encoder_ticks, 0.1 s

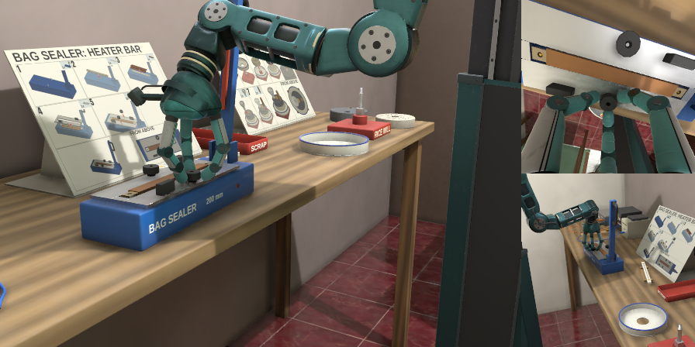R joints 49 8 95 37 -89 113, 369 -237 83, 0 0 -100, -93 -37 1, 29, tips 0 -23 152, 21 12 151, -18 10 151. Torso joints 807. Base. Camera 676 640 326, -42 -87 -26, -90 44 0
2610,2140,3128,2472,1041,3330,29,0,-23,152,21,12,151,-18,10,151,807,0,0,2048

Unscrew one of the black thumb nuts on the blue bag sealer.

2571,2083,3199,2336,1218,3634,30,0,-22,152,21,12,152,-18,10,152,807,0,0,2048
